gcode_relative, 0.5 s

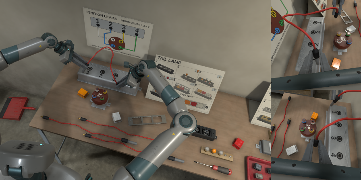R 689 -108 172, 1 54 -84, 100 -1 0, 17. L 761 125 183, 21 -62 -76, -96 -26 -5, 21. Base. Camera -49 -296 1221, 57 7 -82, 25 -96 9

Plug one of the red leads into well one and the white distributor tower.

T1 G91 G1 X-17.0 Y85.1 Z-5.8 A17.1 B-0.4 C0.0 S0.4
T2 G91 G1 X40.9 Y12.0 Z-3.6 A-16.4 B-2.4 C3.4 S0.3
